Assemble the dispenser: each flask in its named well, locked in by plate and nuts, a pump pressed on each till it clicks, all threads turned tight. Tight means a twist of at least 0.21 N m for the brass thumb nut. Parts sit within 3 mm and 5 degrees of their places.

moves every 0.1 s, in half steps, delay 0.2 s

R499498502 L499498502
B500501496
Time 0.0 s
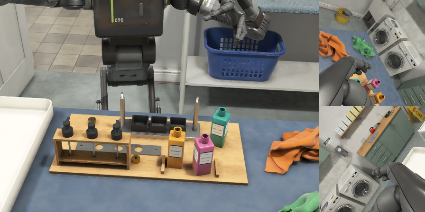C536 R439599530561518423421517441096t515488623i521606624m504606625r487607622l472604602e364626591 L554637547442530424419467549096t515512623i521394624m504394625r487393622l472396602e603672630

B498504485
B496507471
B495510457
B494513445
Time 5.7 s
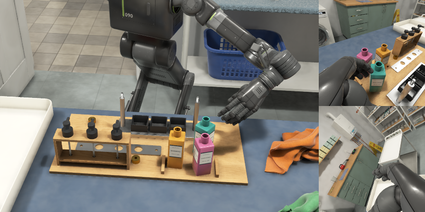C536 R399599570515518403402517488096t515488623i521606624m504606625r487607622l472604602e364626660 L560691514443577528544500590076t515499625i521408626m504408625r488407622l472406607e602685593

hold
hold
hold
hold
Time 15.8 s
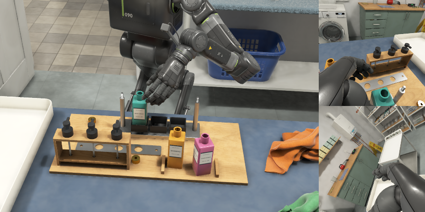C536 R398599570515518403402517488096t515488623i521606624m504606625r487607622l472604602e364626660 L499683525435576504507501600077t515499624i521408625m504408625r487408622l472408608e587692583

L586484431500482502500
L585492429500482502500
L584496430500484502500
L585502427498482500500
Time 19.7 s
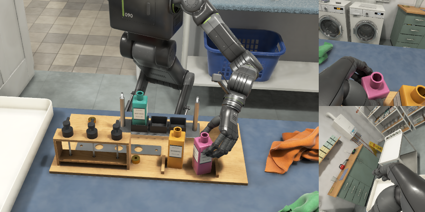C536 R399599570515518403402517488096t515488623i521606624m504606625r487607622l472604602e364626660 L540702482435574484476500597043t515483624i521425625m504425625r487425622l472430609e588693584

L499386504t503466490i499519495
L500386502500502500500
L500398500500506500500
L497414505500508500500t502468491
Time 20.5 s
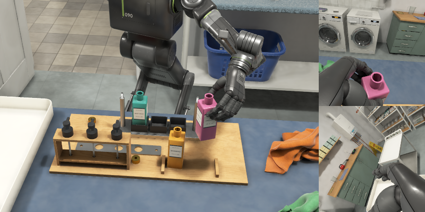C536 R399599569515518403402517488096t515488623i521606624m504606625r487607622l472604602e364626660 L539667484434574487481500598042t515483624i521426625m504426625r487426621l472430609e586679575

L437488586500516502500t501476495i499515497e522510521
L432502593500516502500t501477495i499514497e523516525
L432512593500518500500i500514497m500507498
L434524593500518500500
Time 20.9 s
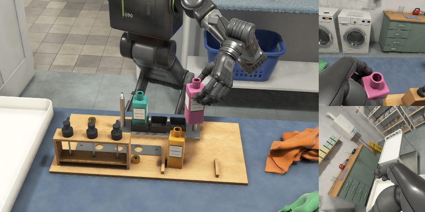C536 R399599569515518403402517488096t515488623i521606624m504606625r487607622l472604602e364626660 L530664496433574493489500599043t515483624i521425626m504425625r487426622l472430609e589680577

L437534588500518502500t502474494i500516497m501508498r501503499
L442548580500518502500t502471493i500517496m501509498
L446560573500518502500
L457570558500516500500
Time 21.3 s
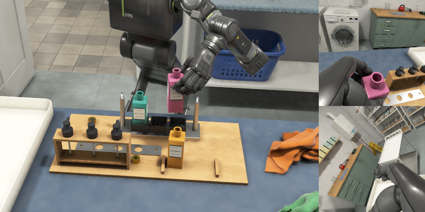C536 R399599570515518403402517488096t515488623i521606624m504606625r487607622l472604602e364626660 L516668515432574500501500600043t515483624i521426626m504425625r487426622l472430609e592685582

L469576543500512500500i499517496
L482570527500508500500t502472493
L491554515
L497532505500502500500
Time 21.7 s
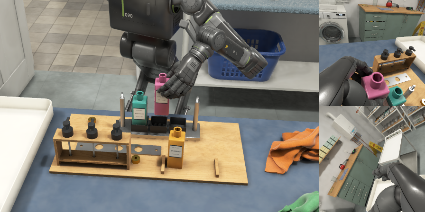C536 R399599570515518403402517488096t515488623i521606624m504606625r487607622l472604602e364626660 L508682528433573507511501599042t515483624i521426625m505426625r488426621l472430609e594693589

L499512502
hold
hold
L498504500500498500500
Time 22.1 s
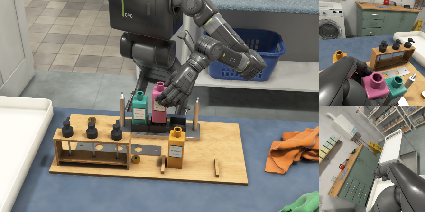C536 R399599570515518403402517488096t515488623i521606624m504606625r487607622l472604602e364626660 L507691530432573509513500599043t515483624i521426625m505426625r488426621l472430609e594697594

L498512499500494502500
L498522499
L500528500t502473494i499516497m500508498r500502500
L500530502
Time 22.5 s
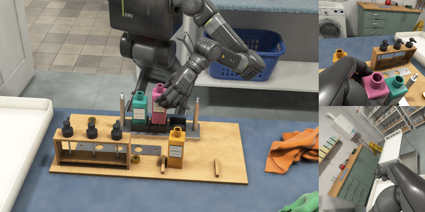C536 R399599570515518403402517488096t515488623i521606624m504606625r487607622l472604602e364626660 L506692529432573507511500599043t515483624i521426625m505426625r488426621l472430609e594698594

L500528502
L500524502
L500518500t502474494i500516496
Lt502475494i500515496
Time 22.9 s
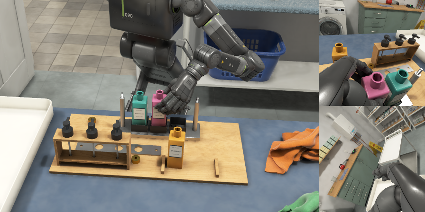C536 R399599570515518403402517488096t515488623i521606624m504606625r487607622l472604602e364626660 L506699529432573507511500599043t515483624i521426626m504426625r488426622l472430609e594700597

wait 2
Lt501487498i500508499m500504499r500501500
Lt499500500i500500501m500501500r500500501
L498496500t500501500i500499500m500499500r500499500l500499500
L499492502t500501500i500499500m500498500r500498500l500498500
L504480501t500501500i500498500m500498500r500497499l500497500
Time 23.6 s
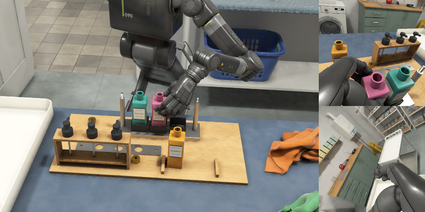C536 R399599570515518403402517488096t515488623i521606624m504606625r487607622l472604602e364626660 L506701529432573507511500599044t515484624i521425626m504425626r488425622l472430609e594701598

L510466500t500502500i500497500m500497500r500497500l500496500
L515448501t500507500i500492500m500492500r500492500l500487500
L518436500t500511500i500488500m500488500r500487500l500481499
L518440491t500512500i500487500m500487500r500486500l500482498
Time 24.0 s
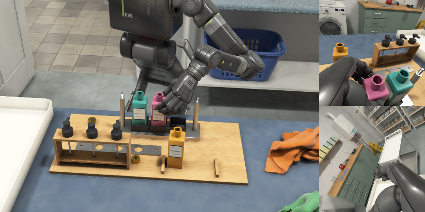C536 R399599570515518403402517488096t515488623i521606624m504606625r487607622l472604602e364626660 L507697529432573507511500599049t515486624i521422626m504423626r488422622l472427609e594700597

L520452481t500507500
L524462457
L530470431500502498500
L535480409
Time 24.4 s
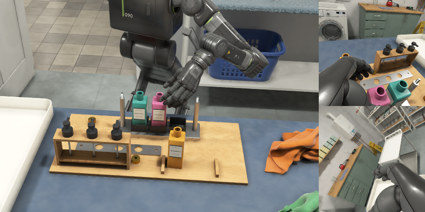C536 R399599570515518403402517488096t515488623i521606624m504606625r487607622l472604602e364626660 L511686527432573507511500599075t514498625i521409626m504409626r487408622l472406608e596694593

L537488400500502498500
L536500396500502498500
L532508397499502496500
L523520412
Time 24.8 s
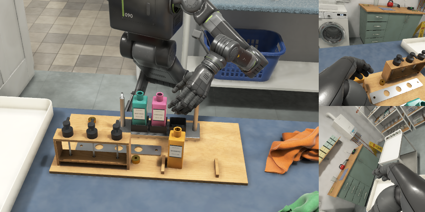C536 R399599570515518403402517488096t515488623i521606624m504606625r487607622l472604602e364626660 L519682507433573509513500599076t514499624i521408626m504408626r487407622l472406607e590688582

L516528430
L505532455
L499528478500500498500
L497516495
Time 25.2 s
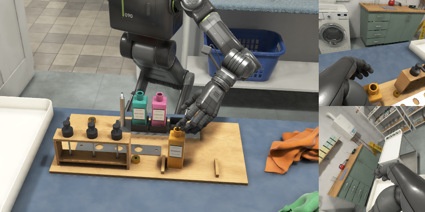C536 R399599569515518403402517488096t515488623i521606624m504606625r487607622l472604602e364626660 L523685492434574510514500599076t514499624i521408626m504408626r487407622l472406607e583687576

hold
hold
hold
L493524504t501498500i500501500m500502500r500502500l500502501
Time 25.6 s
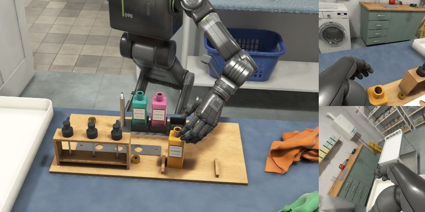C536 R399599569515518403402517488096t515488623i521606624m504606625r487607622l472604602e364626660 L523690488434575510514499599076t514499624i521408626m504408626r487407622l472406607e581688575

L487550505498500500500t501492500i500506500m500508500r500508500l500508502
L485558506t500489500i500510500m500512500r500511500l500511502
L489544505t500489500i500510500m500512500r500511500l500511501
L491530504t500489500i500510500m500512500r500512500l500511500
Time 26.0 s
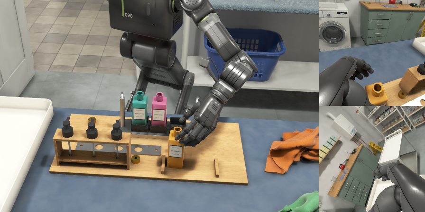C536 R399599570515518403402517488096t515488623i521606624m504606625r487607622l472604602e364626660 L522695489434575510514500599072t515496625i521409626m504410626r488409622l472409608e581690576

L493520504t500490500i500511500m500506500r500511500l500509500
L497508503t500492500i500505500m500506500r500505500l500504500
Lt500503499i500506499m500501499r500501500l500503500
L499502502t500486497i500508498m500505498r500503499l500503500
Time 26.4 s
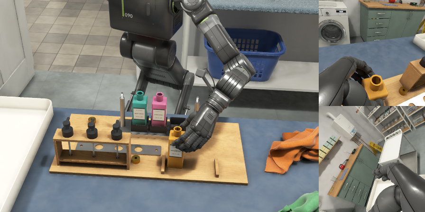C536 R399599570515518403402517488096t515488623i521606624m504606625r487607622l472604602e364626660 L520702489434575509514500599046t515484625i521423626m504424626r487424622l472424609e580694578

Lt502469491i499517496m500509497r500505499
Lt504456485i499521495m500512497r500506499
Li499522494
Lt503457485i500524494m500513497r501506499l500502500
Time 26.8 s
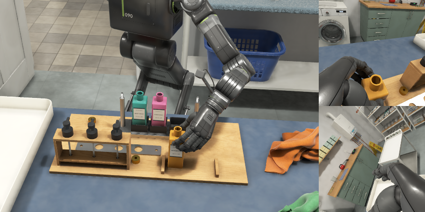C536 R399599570515518403402517488096t515488623i521606624m504606625r487607622l472604602e364626660 L520703489434575509514501599043t516483624i521425625m504425625r487426622l472428610e580694578

Lt502460486i500523494
Lt501464488i499521495m501512497
Lt501468491i499518496m501510497r500505499
Lt500473493i499515497m501509498r500504499
L499492502t499477495i500513498m500508499
